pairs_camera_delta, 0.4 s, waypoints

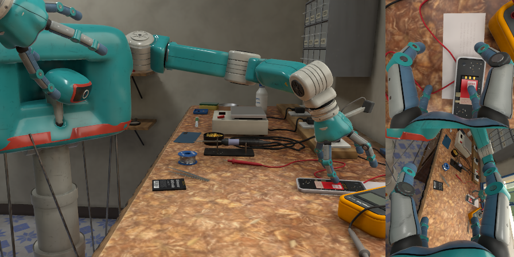R -210 -124 578, 39 32 86, 91 1 -42, 126, tips 0 -73 123, 72 0 123, 0 72 123, -72 0 123. L 356 80 809, 47 86 20, 55 -10 -83, 104, tips 0 59 123, 58 0 123, 0 -59 123, -60 0 123. Camera 308, -1 -98 -22

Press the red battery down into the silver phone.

R: position x=+0 y=+0 z=+0 rotation rx=-0.1 ry=+0.0 rz=-0.1 | L: position x=-18 y=-43 z=-11 rotation rx=+0.0 ry=+0.0 rz=-0.1 grip=-2 thumb thumb_x=+0 thumb_y=-1 thumb_z=+0 index index_x=+0 index_y=+0 index_z=+0 middle middle_x=+0 middle_y=+1 middle_z=+0 ring ring_x=+2 ring_y=+0 ring_z=+0
